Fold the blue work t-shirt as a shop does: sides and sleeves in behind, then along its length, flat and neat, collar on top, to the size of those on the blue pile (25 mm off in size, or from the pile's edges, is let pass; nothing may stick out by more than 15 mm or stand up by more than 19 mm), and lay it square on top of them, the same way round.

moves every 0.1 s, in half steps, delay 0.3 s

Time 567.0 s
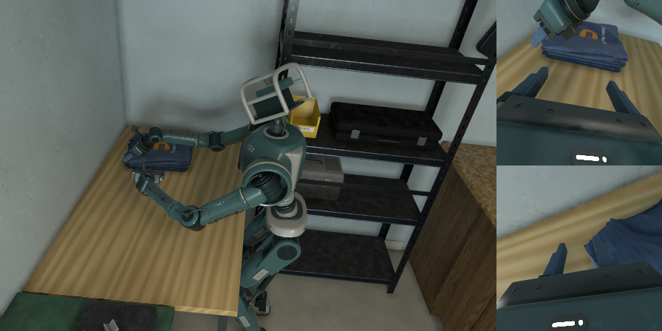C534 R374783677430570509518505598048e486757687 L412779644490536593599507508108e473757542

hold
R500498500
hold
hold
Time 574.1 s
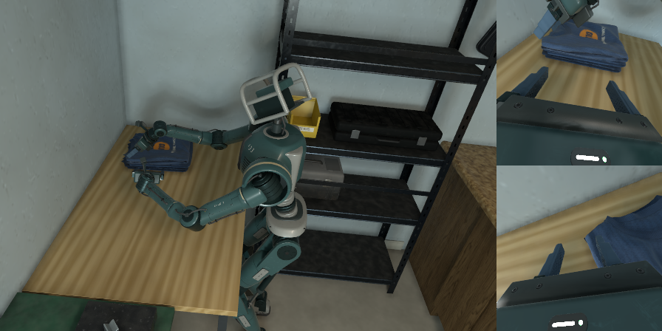C534 R381775678431572507517506598059e490757693 L412779644490536593599507508108e473757542

R509484529496506499500
R508490525497506497500
R506492518
R504492514498502499500
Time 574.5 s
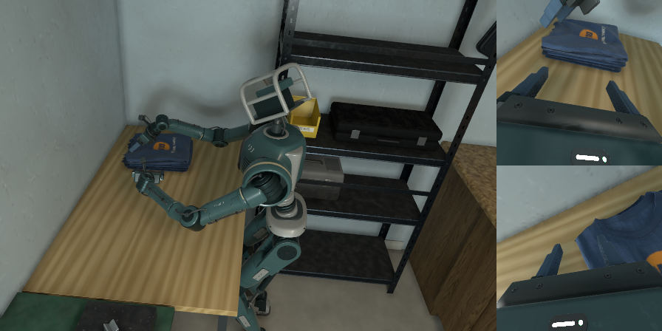C534 R383771685432573507521511597065e491756696 L412779644490536593599507508108e473757542

hold
hold
hold
hold
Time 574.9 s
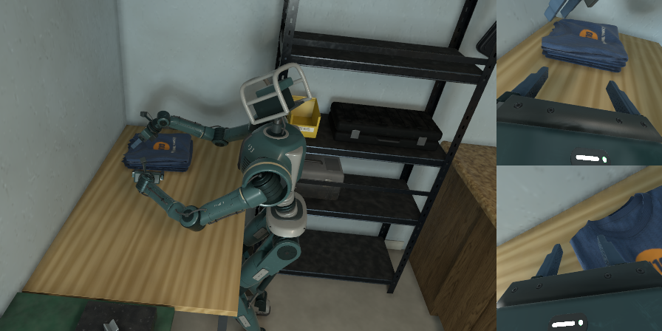C534 R385769689433574507523511597065e491755697 L412779644490536593599507508108e473757542

R503498505497504500503
R505494512494506500504
R510490522490510499500
R513486527487512497504
R517482536484516497500
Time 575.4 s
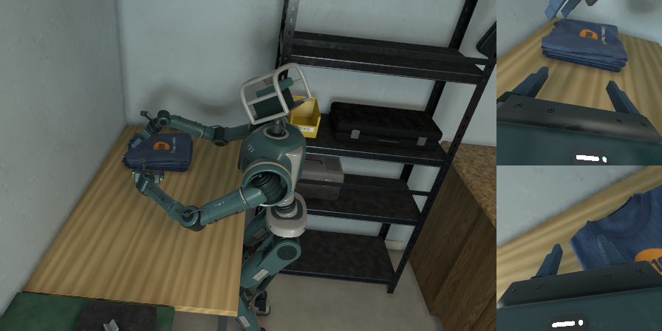C534 R385769690433574507525513596069e491755697 L412779644490536593599507508108e473757542

R519478540483520498503
R523480544481522497500
R525480545480522496504
R526480546480522496500
